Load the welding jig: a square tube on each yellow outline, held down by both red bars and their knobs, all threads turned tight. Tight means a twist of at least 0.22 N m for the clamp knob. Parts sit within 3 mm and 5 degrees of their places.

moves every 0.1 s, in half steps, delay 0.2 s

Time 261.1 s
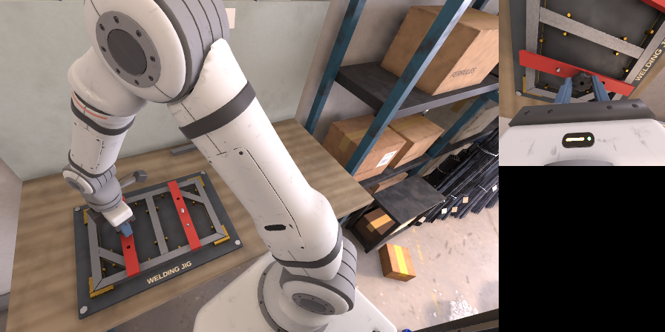C546 R430654329500600500570500429038e482520309

R502500501502596501500
R502500501502572501500
R502500501500540500500
hold
hold
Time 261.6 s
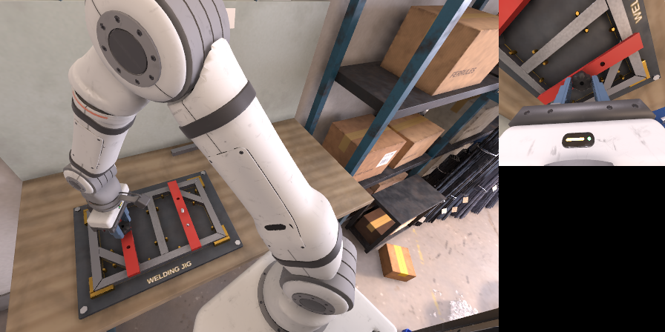C546 R430654329499600500491500400038e482520310

R502500501501486498510
R502500501501468498508
R502498501500432500500
R500498500500402500500
R500500500500384500500
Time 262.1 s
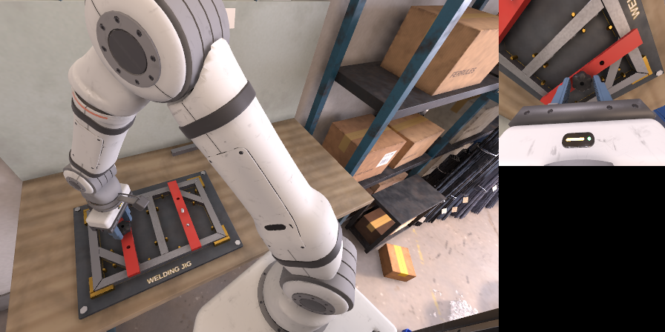C546 R431654330500600500493500400048e482520310

R500500500500380500500
R500500500500380500500
R500498500500380500500
R501500498500380500500
R500500500499380497500
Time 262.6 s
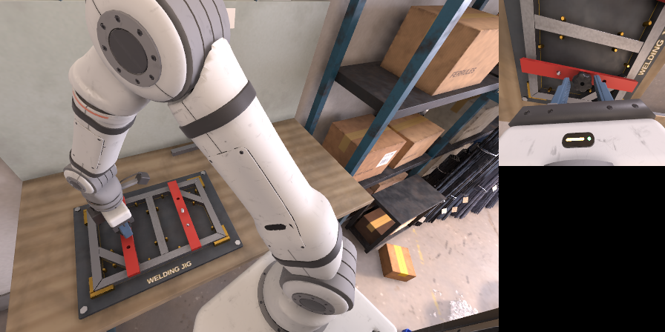C546 R431654330499600501576501436046e482520309

R500500500499380497500
R500500500500378500500
R500500500500378500500
R500498500500380500500
R500500500498380499500
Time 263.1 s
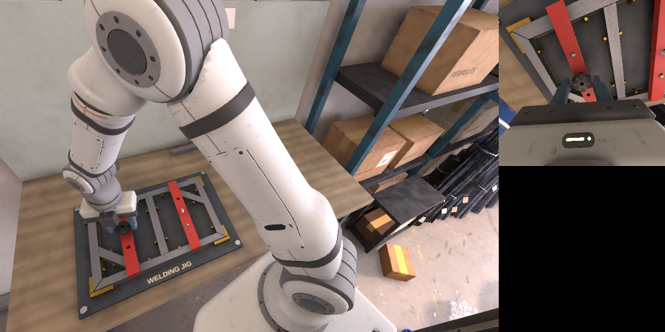C546 R430654330500600501597500523046e482520309

R500500500498380499500
R500500500500380500500
R500498500500380500500
R501500498500380500500
R500500500500380500500
